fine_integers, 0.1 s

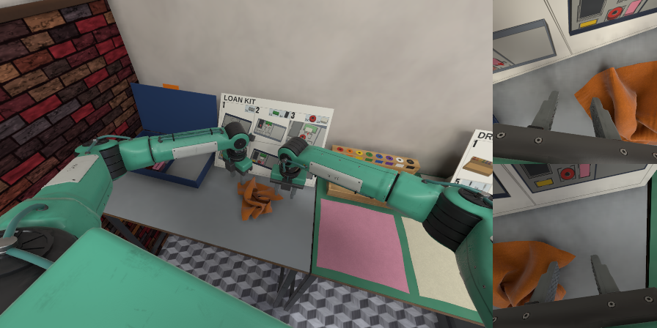R 588 84 37, 1 0 -100, 12 -99 1, 46. L 590 272 31, -1 0 -100, -37 -93 0, 46. Base. Head 24 46. Camera 130 34 659, 63 28 -73, 40 -92 0
58843,8387,3690,31308,1921,141,4587,59030,27196,3123,30839,-5839,-79,4586,0,0,0,4130,8105

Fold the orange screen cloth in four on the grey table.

58765,8393,1880,31326,1773,153,4587,59076,27143,1295,30844,-5878,-40,4586,4,-4,-2,4132,8096
